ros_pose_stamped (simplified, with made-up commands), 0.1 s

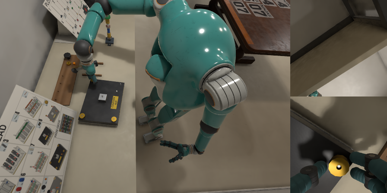R 438 -153 824, 0 0 -100, 26 -97 0, 30, tips 0 -24 146, 12 23 147, -12 23 147. L 102 322 610, 97 -19 14, 7 81 58, 126, tips 0 75 145, 12 -74 147, -12 -74 147. Base. Camera 380 392 1544, -24 -44 -86, -95 30 12
right_pose: {position: {x: 0.4385, y: -0.1528, z: 0.8244}, orientation: {x: 0.992, y: 0.129, z: -0.002, w: 0.001}}
right_gripper: {position: 0.0296}
right_thumb: {thumb_x: 0.0000, thumb_y: -0.0239, thumb_z: 0.1458}
right_index: {index_x: 0.0115, index_y: 0.0227, index_z: 0.1470}
right_middle: {middle_x: -0.0115, middle_y: 0.0229, middle_z: 0.1467}
left_pose: {position: {x: 0.1018, y: 0.3225, z: 0.6099}, orientation: {x: 0.261, y: 0.601, z: 0.165, w: 0.737}}
left_gripper: {position: 0.1261}
left_thumb: {thumb_x: 0.0000, thumb_y: 0.0751, thumb_z: 0.1454}
left_index: {index_x: 0.0115, index_y: -0.0741, index_z: 0.1465}
left_middle: {middle_x: -0.0115, middle_y: -0.0741, middle_z: 0.1465}
base: {forward: 0.0000, left: 0.0000, turn_left: 0.000}

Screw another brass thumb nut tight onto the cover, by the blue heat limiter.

right_pose: {position: {x: 0.4382, y: -0.1536, z: 0.8245}, orientation: {x: 0.929, y: 0.370, z: -0.002, w: 0.002}}
right_gripper: {position: 0.0298}
right_thumb: {thumb_x: 0.0000, thumb_y: -0.0240, thumb_z: 0.1458}
right_index: {index_x: 0.0115, index_y: 0.0224, index_z: 0.1471}
right_middle: {middle_x: -0.0115, middle_y: 0.0230, middle_z: 0.1468}
left_pose: {position: {x: 0.1019, y: 0.3225, z: 0.6099}, orientation: {x: 0.261, y: 0.601, z: 0.165, w: 0.737}}
base: {forward: 0.0001, left: 0.0001, turn_left: 0.000}
